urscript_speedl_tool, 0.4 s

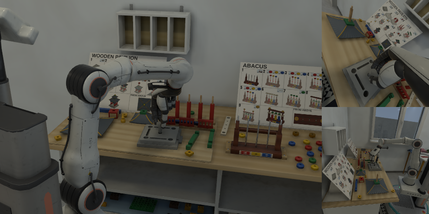R 3 660 1390, -1 100 -5, -37 4 93, 25, tips 21 43 176, 34 90 178, 9 89 178, -14 61 79, -31 59 72. Base. Camera 751, 0 39 92, 100 -1 0

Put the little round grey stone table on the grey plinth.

speedl(in_tool([0.000, 0.001, 0.014, 0.00, 0.00, 0.00]), a=5)
rq_move(235)
set_thumb([0.000, 0.000, 0.000])
set_index([0.000, 0.000, 0.000])
set_middle([0.000, 0.000, 0.000])
set_ring([0.000, 0.000, 0.000])
set_little([0.000, 0.000, 0.000])
set_base([0.000, 0.000, 0.000])
